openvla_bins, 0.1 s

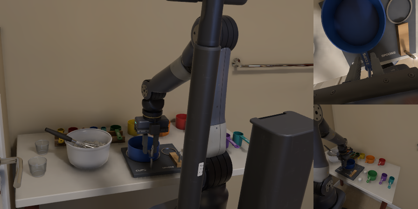R -25 159 1223, -7 94 34, 95 -4 31, 24. Base. Camera 1491, 7 -94 -35

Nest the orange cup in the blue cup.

131 121 135 128 128 128 80 128 128 128
